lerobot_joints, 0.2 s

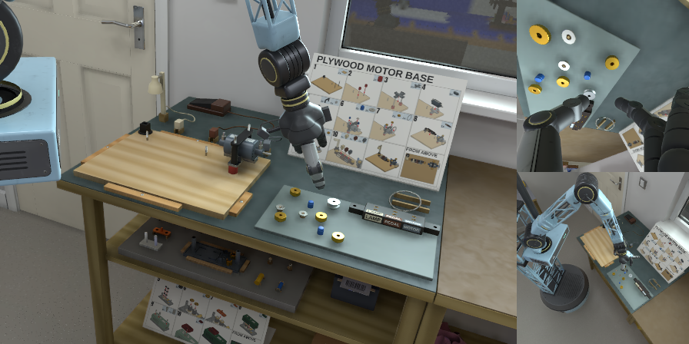R joints -22 45 -9 116 -88 6 34, 718 116 77, 37 -11 -92, 33 94 2, 43, tips 0 -36 176, 30 121 161, 0 31 178, -30 121 161. Torso joints 599. Base. Camera 206 -774 615, 33 81 -48, 94 -33 8
{"j1.pos": -22.4, "j2.pos": 45.3, "j3.pos": -9.2, "j4.pos": 115.9, "j5.pos": -88.1, "j6.pos": 5.8, "j7.pos": 33.7, "grip.pos": 29, "thumb_x.pos": 0.0, "thumb_y.pos": -35.7, "thumb_z.pos": 175.6, "index_x.pos": 30.3, "index_y.pos": 120.6, "index_z.pos": 160.7, "middle_x.pos": 0.0, "middle_y.pos": 31.1, "middle_z.pos": 177.9, "ring_x.pos": -30.3, "ring_y.pos": 120.5, "ring_z.pos": 160.7, "t1.pos": 598.9, "forward.pos": 0.0, "left.pos": 0.0, "turn_left.pos": 0.0}

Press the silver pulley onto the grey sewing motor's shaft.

{"j1.pos": -18.4, "j2.pos": 45.9, "j3.pos": -5.9, "j4.pos": 115.8, "j5.pos": -104.8, "j6.pos": 8.3, "j7.pos": 47.2, "grip.pos": 28, "thumb_x.pos": 0.0, "thumb_y.pos": -35.1, "thumb_z.pos": 175.5, "index_x.pos": 30.3, "index_y.pos": 125.5, "index_z.pos": 156.8, "middle_x.pos": 0.0, "middle_y.pos": 32.0, "middle_z.pos": 177.9, "ring_x.pos": -30.3, "ring_y.pos": 125.4, "ring_z.pos": 156.8, "t1.pos": 600.0, "forward.pos": 0.0, "left.pos": 0.0, "turn_left.pos": 0.0}
